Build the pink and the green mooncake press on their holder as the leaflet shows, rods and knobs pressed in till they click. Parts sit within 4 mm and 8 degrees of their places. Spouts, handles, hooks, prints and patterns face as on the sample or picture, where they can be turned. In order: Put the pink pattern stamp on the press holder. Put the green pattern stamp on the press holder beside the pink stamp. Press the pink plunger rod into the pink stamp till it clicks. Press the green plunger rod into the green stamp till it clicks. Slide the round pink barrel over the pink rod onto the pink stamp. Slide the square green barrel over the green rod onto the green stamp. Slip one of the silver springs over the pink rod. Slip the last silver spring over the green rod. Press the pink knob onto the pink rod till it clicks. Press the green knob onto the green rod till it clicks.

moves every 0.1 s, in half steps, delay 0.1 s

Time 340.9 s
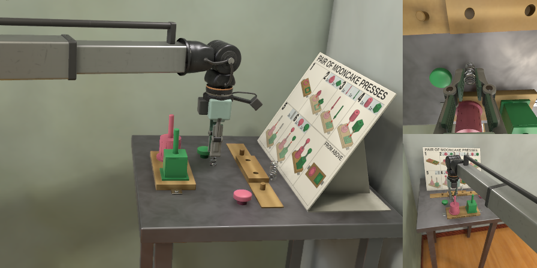C519 R512614553500600500515500401017e489557543

hold
R500494500
R499486498
R493466498
R483444498
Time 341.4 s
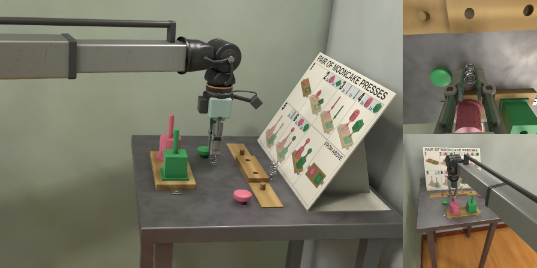C519 R512613553500600500515500401017e489556543

R470422498
R456408497
R445400496
R438396494
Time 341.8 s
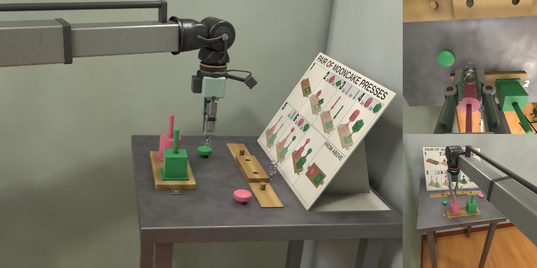C519 R506599553500600500515500401017e485545542

R432400493
R427412493
R428434494
R434460495
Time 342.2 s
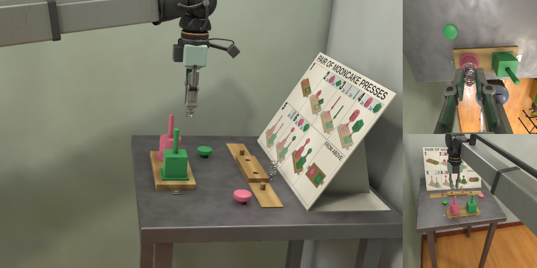C519 R494581552500600500515500401017e473530541

R449486495
R466504497
R483510498
hold
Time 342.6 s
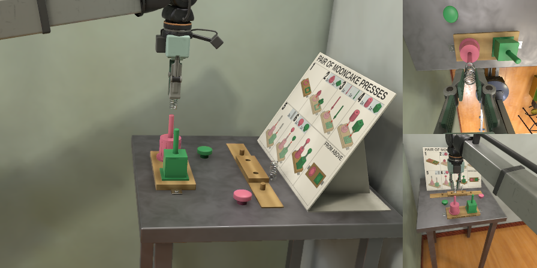C519 R485579551500600500515500401017e464526540

hold
hold
R500506500
R500514500
R500524500
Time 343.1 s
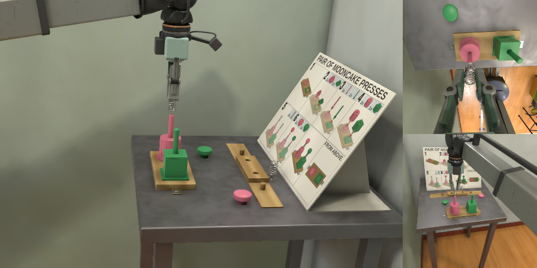C519 R485580551500600500515500401017e463527540

R502532499
R502544499
R500556500
R500562500
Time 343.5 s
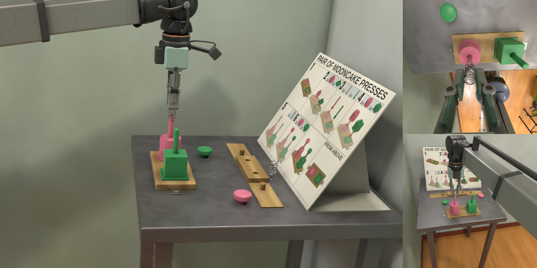C519 R485586551500600500515500401017e463531540

R500560500
R500544500
R500526500
R500510500
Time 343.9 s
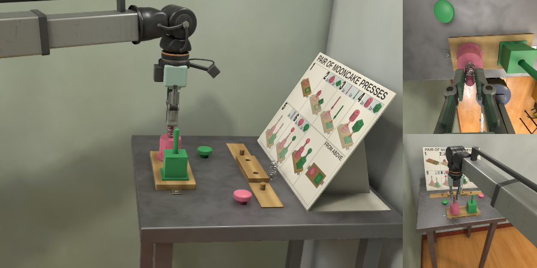C519 R485596551500600500515500401017e463540539

hold
hold
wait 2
R500500500500500500518
hold
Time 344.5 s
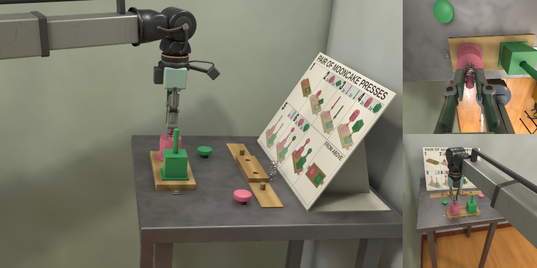C519 R485597551500600500515500401017e463542539

hold
hold
hold
hold
